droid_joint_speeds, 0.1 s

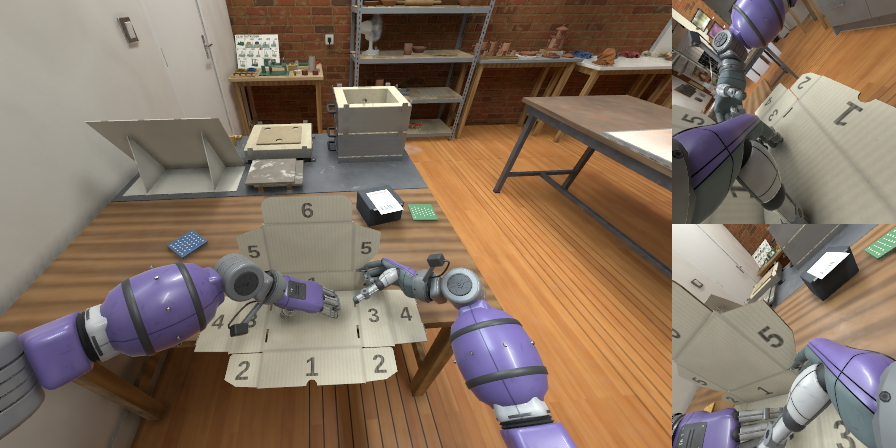R joints 35 14 -2 90 69 -61 32, 520 -78 821, -7 95 -29, 94 -4 -34, 68, tips 15 -12 123, 15 98 126, 6 44 74, -10 41 66. L joints 77 36 -77 90 78 -42 -53, 488 32 754, 24 -3 -97, 4 100 -2, 96, tips 14 13 122, 21 -106 124, 4 -108 126, -13 -107 122. Torso joints 423. Base. Head -4 42. Camera 172 -7 1312, 74 -6 -67, -8 -100 0

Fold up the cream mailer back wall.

[-0.42, -0.09, 0.13, 0.21, 0.34, 0.33, -0.88, 0.32, 0.000, 0.000, 0.000, 0.000, 0.000, 0.000, 0.000, 0.000, 0.000, 0.000, 0.000, 0.000, -0.35, 0.23, 0.04, 0.47, -1.23, 0.57, 0.48, 0.06, 0.000, 0.000, 0.000, 0.000, 0.000, 0.000, 0.000, 0.000, 0.000, 0.000, 0.000, 0.000, 0.000, 0.000, 0.000, 0.00, 0.00, 0.00]
